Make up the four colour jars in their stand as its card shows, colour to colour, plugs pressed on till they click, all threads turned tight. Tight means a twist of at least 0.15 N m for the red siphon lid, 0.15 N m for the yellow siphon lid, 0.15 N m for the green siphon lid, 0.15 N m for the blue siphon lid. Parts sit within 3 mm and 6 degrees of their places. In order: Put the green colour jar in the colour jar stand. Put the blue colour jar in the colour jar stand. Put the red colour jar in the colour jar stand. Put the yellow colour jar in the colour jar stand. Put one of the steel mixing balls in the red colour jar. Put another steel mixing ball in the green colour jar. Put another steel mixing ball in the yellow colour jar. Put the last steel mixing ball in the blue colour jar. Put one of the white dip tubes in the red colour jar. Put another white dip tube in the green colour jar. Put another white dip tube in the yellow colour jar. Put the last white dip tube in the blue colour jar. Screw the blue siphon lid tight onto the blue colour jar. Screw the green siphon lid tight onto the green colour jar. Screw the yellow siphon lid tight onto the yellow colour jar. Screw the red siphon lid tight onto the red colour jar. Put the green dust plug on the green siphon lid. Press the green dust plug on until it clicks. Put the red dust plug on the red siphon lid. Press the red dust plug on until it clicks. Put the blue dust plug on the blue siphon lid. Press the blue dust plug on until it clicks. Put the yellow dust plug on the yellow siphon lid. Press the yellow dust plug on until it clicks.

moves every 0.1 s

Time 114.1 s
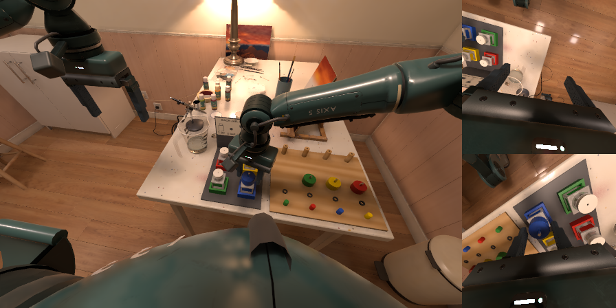C548 R512604325499600500410499545048e580521305 L436557335500600500401500514110e381524289

hold
hold
R500500500500504500500
R500500500500523500500
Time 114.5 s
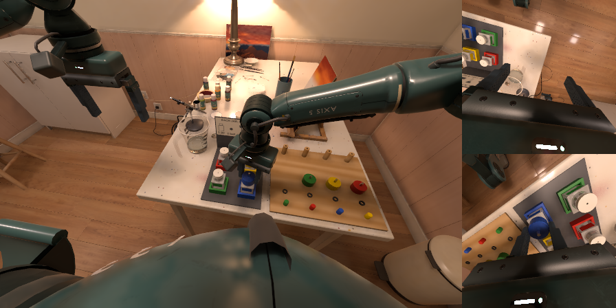C548 R512604325499600500413499549038e580520305 L436557335500600500401500514110e381524289

R500501500500544500500e497493499
R500501500500556500500
R500500500500558500500
R500500501500558500500
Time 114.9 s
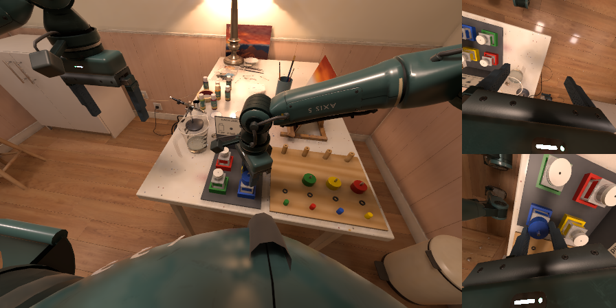C548 R512603325500600500473500596038e578518304 L436556335500600500401500514110e381524289

R500501501500558501500e495491499
R499501501501559501500
R499501501501559500500
R499501501501558500500
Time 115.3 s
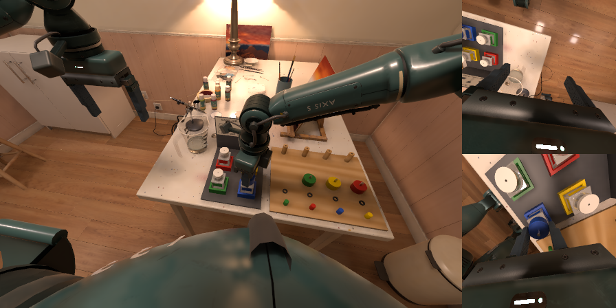C548 R512604325499600500544501590038e576514304 L436556335500600500401500514110e381524289

R500501501501558500500
R500501501501558500500e491488498
R500501501500558500500
R500501501500558500500
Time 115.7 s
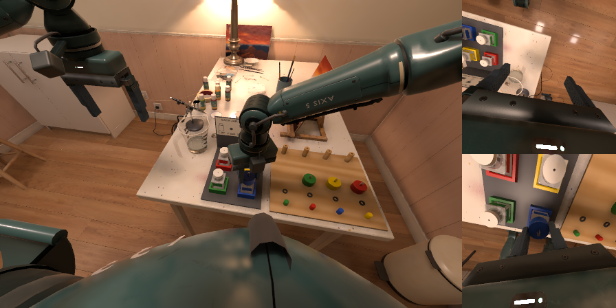C548 R512604325499600499598501518038e573510303 L436556335500600500401500514110e381524289

R500501501501559500500
R500501501501558500500e488485496
R500501501500558500500
R500501501500559500500
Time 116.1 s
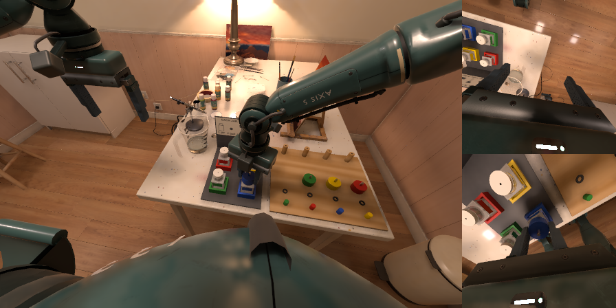C548 R512604325499600500586501448038e569505302 L436556335500600500401500514110e381524289

R500502500500558500500
R500502500500558500500
R500502500500555500510
R500501500500535500500
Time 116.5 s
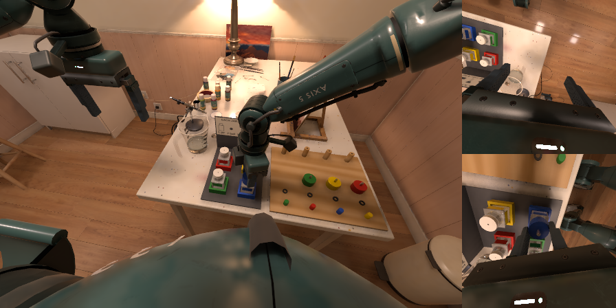C548 R512604325499600500513500401043e564499300 L436556335500600500401500514110e381524289

R500501500500514500500
hold
hold
R500500500
hold
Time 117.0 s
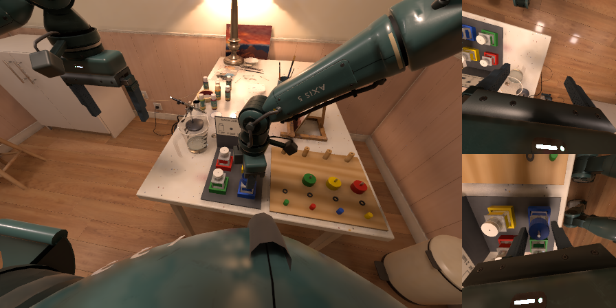C548 R512604325499600500508500400048e563498299 L436556335500600500401500514110e381524289

hold
R500500500500477500500
R501500500500454500500
R501500501500443500500
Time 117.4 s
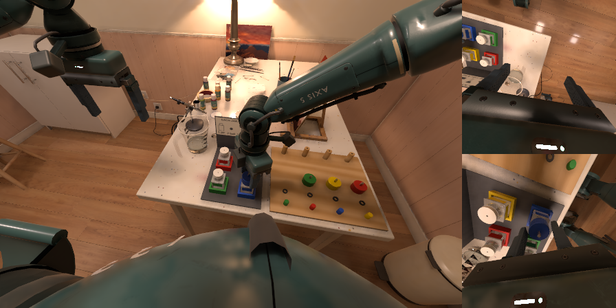C548 R512604325499600500548500412048e565501300 L436556335500600500401500514110e381524289

R500500500500442500500
R500500500501442500500
R501500500501441500500
R500500501500441500500e508511503
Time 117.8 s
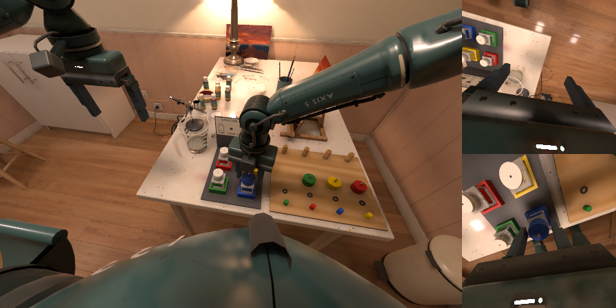C548 R512604325499600500594501467048e571507302 L436556335501600500401500514110e381524289

R500501501500442500500
R500500500500442500500
R501500500500442500500
R500500500500442500500
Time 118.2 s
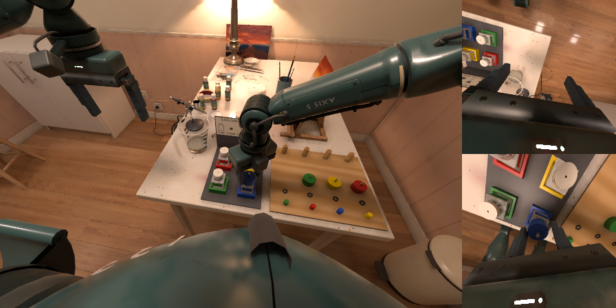C548 R512604325499600500583501556048e574511303 L436556335500600500401500514110e381524289

R500500500500442500500
R500500500500442500500e505507501
R500500500501442500500
R500500500500442500500
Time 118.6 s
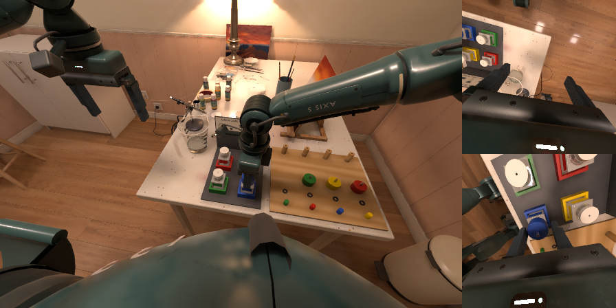C548 R512604325499600500524500597048e577515304 L436556335500600500401500514110e381524289

R500500500500442500500
R501500501500442500500
R500500500500442500500e502506501
R500500500500442500500
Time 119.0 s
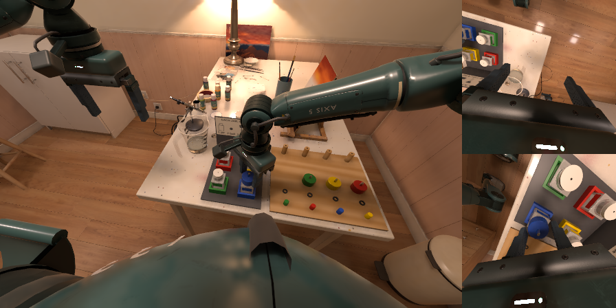C548 R512604325499600500437499577048e579519305 L436556335500600500401500514110e381524289

R500500500500445500500
R500501500500465500500
R500500500500486500500
hold
